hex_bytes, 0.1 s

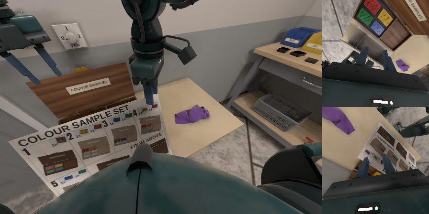R -27 216 243, -1 100 0, -21 -1 -98, 38. L -311 157 259, 0 100 1, 60 -1 80, 40. Base. Head -8 48. Camera 527, 0 74 67, 100 0 0

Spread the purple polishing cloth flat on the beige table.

800800800800800800A68800800800800800800A3080E7C980C800800
